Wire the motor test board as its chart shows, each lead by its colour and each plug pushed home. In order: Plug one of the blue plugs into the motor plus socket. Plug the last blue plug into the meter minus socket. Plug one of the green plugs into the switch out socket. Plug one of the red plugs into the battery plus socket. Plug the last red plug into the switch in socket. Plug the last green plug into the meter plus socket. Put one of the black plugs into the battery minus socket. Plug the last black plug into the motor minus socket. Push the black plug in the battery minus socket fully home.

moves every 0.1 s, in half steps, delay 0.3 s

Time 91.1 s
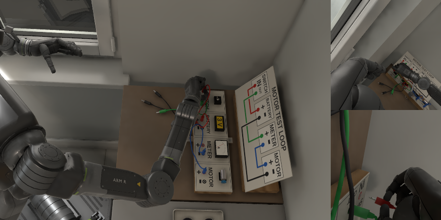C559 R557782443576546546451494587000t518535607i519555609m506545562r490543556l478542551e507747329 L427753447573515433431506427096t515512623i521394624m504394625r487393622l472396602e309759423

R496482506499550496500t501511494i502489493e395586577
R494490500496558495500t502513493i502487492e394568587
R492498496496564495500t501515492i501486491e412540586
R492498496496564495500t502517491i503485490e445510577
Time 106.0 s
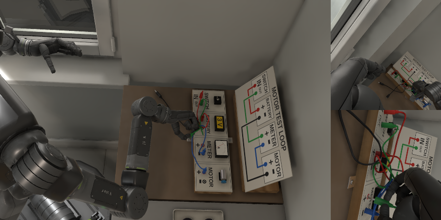C559 R544781388555556438575500567000t518535607i518556609m507545563r490543556l478542551e489766325 L427753447573515433432506427096t515512623i521394624m504394625r487393622l472396602e309759423

R520506498
R508502499
hold
hold
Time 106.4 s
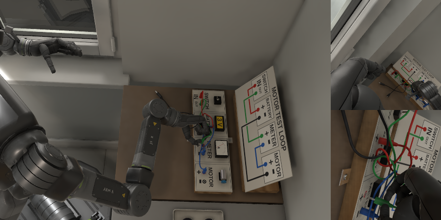C559 R554784385554550433578500563000t518535607i518556609m507545563r490543555l478542550e492764326 L427753446573515433431506427096t515512623i521394624m504394625r487393622l472396602e309759423

hold
hold
hold
R503500501
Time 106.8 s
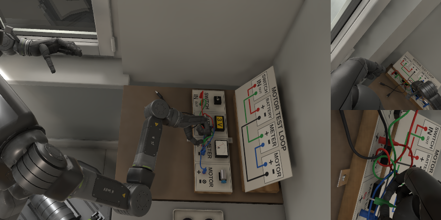C559 R554784384555550433577500563000t518535607i519556609m507545563r490543555l478542550e492764326 L427753447573515433431506427096t515512623i521394624m504394625r487393622l472396602e309759423

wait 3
R491502499503500495500
R484502497506500492500
R480506498
R485506501
R492508501
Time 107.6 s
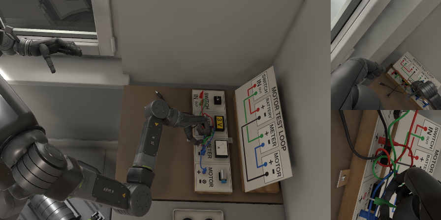C559 R554784385555550433577499563000t518535607i519556609m507545563r490543555l478542550e491764326 L427753447573515433432506427096t515512623i521394624m504394625r487393622l472396602e309759423

R500504500
R510502499
R516500499
R519500500
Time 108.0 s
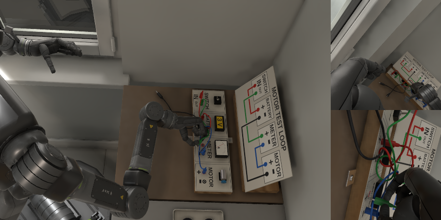C559 R551785384557550434577496563000t518535607i519556609m507545563r490543555l478542550e490765324 L427753446573515433431506427096t515512623i521394624m504394625r487393622l472396602e309759423

R517500501
R513500500
hold
hold
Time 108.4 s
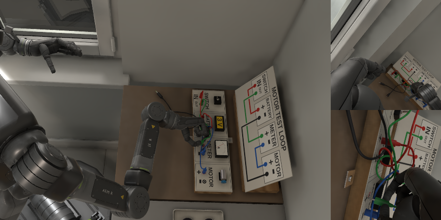C559 R553786384556550434577496563000t518535607i519556609m507545563r490543555l478542550e490765325 L427753447573515433432506427096t515512623i521394624m504394625r487393622l472396602e309759423

hold
hold
R500490500
R498480501
